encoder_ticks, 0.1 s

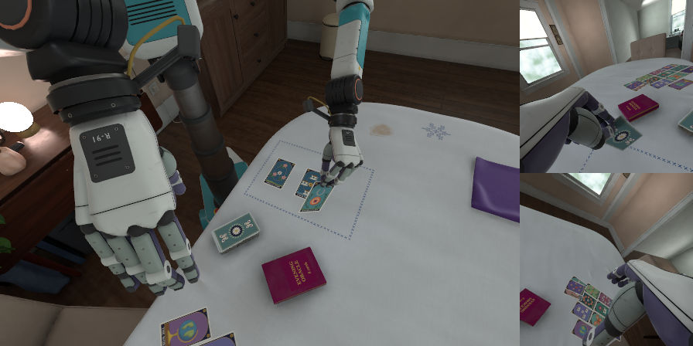R joints 92 18 -88 81 -123 77 -113, 633 14 414, 0 0 -100, 100 0 0, 93, tips 15 -10 122, 21 103 119, 4 105 123, -13 105 119, -28 101 98. L joints 19 69 -53 101 32 -10 62, 478 294 152, 20 -42 -89, -98 1 -22, 0, tips 15 -42 121, 24 -54 121, 6 -53 122, -8 -29 64, -17 -31 56. Torso joints 543. Camera 773 94 659, -60 8 -80, 27 96 -10
3098,2249,1047,2974,653,2922,761,93,15,-10,122,21,103,119,4,105,123,-13,105,119,-28,101,98,2264,2831,1445,3193,2407,1933,2759,0,15,-42,121,24,-54,121,6,-53,122,-8,-29,64,-17,-31,56,543

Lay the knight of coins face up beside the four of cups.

3098,2249,1047,2974,653,2922,761,93,15,-10,122,21,103,119,4,105,123,-13,105,119,-28,101,98,2351,2859,1320,3138,2423,2064,2690,0,17,-52,117,23,-50,119,6,-48,120,-8,-29,63,-16,-31,57,543
